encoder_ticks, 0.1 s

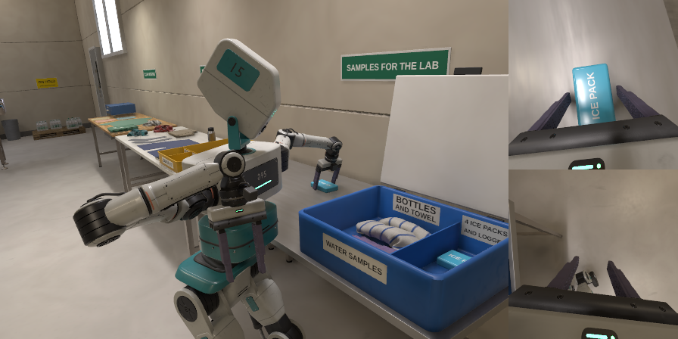R joints 138 76 -106 137 -71 103 93, 309 -313 212, 18 -11 -98, -54 -84 0, 69. L joints 85 119 -103 61 -100 78 98, -32 825 21, -31 16 -94, 45 89 0, 112. Torso joints 300. Base. Camera 799 -906 687, -58 77 -28, 81 58 -7
3623,2910,841,3612,1235,3220,3107,69,3011,3399,877,2737,915,2936,3166,112,300,0,0,2048

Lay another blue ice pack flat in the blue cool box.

3623,2910,841,3612,1235,3220,3107,69,3011,3399,877,2736,916,2936,3166,104,300,0,0,2048
